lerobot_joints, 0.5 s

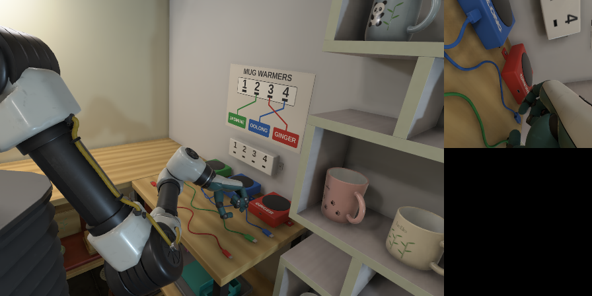R joints -4 32 102 -24 -95 47, 319 -536 36, -40 -42 -82, 57 -81 13, 14, tips 17 27 107, 17 67 108, 7 43 74, -10 40 66, -22 39 60. Torso joints 297. Base. Camera -296 -460 472, 94 -2 -35, 1 -100 8
{"j1.pos": -3.8, "j2.pos": 32.0, "j3.pos": 102.2, "j4.pos": -23.7, "j5.pos": -95.2, "j6.pos": 47.4, "grip.pos": 14, "thumb_x.pos": 17.4, "thumb_y.pos": 26.6, "thumb_z.pos": 106.6, "index_x.pos": 17.4, "index_y.pos": 67.4, "index_z.pos": 108.0, "middle_x.pos": 6.6, "middle_y.pos": 43.4, "middle_z.pos": 74.4, "ring_x.pos": -9.8, "ring_y.pos": 40.2, "ring_z.pos": 66.2, "little_x.pos": -21.6, "little_y.pos": 38.7, "little_z.pos": 59.8, "t1.pos": 297.3, "forward.pos": 0.0, "left.pos": 0.0, "turn_left.pos": 0.0}

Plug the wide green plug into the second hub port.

{"j1.pos": -17.1, "j2.pos": 43.2, "j3.pos": 107.7, "j4.pos": -15.5, "j5.pos": -90.5, "j6.pos": 42.2, "grip.pos": 15, "thumb_x.pos": 17.5, "thumb_y.pos": 26.4, "thumb_z.pos": 106.6, "index_x.pos": 17.4, "index_y.pos": 68.0, "index_z.pos": 108.2, "middle_x.pos": 6.5, "middle_y.pos": 43.1, "middle_z.pos": 73.6, "ring_x.pos": -9.9, "ring_y.pos": 40.0, "ring_z.pos": 65.6, "little_x.pos": -20.9, "little_y.pos": 38.8, "little_z.pos": 59.2, "t1.pos": 297.3, "forward.pos": 0.0, "left.pos": 0.0, "turn_left.pos": 0.0}
